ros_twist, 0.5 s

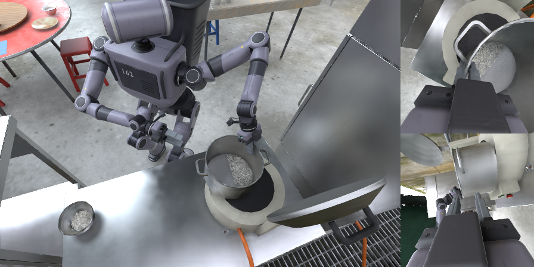R 294 295 247, -4 100 -7, 0 -7 -100, 36. L 190 595 231, 18 39 -90, 92 -39 1, 11. Camera 695 554 974, -54 -22 -82, -42 91 3

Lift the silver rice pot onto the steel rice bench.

right_twist: {linear: {x: 0.000, y: 0.000, z: 0.000}, angular: {x: 0.00, y: 0.00, z: 0.00}}
right_gripper: {position: 0.036}
left_twist: {linear: {x: 0.030, y: -0.005, z: 0.000}, angular: {x: 0.01, y: 0.00, z: -0.44}}
left_gripper: {position: 0.000}
